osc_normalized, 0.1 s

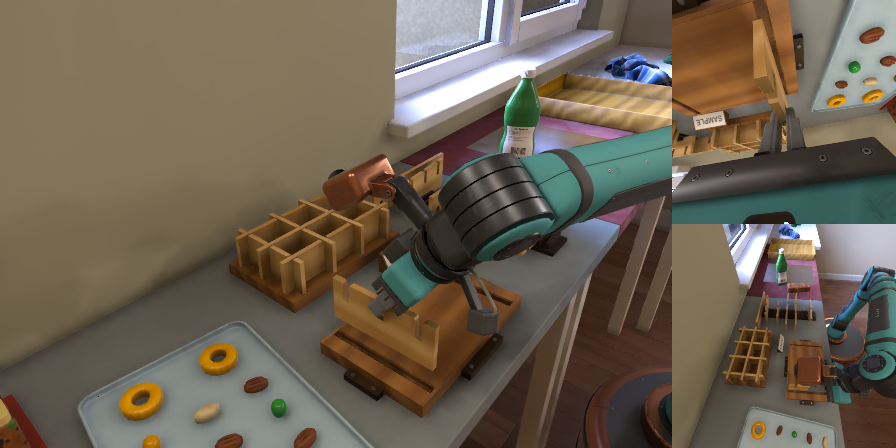R 330 769 1079, 57 11 -81, -20 98 0, 8. Camera -42 1106 1488, 70 -51 -50, -60 -80 -4

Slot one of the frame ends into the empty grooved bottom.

[-0.001, -0.005, -0.019, 0.000, 0.000, 0.000, 0.99]
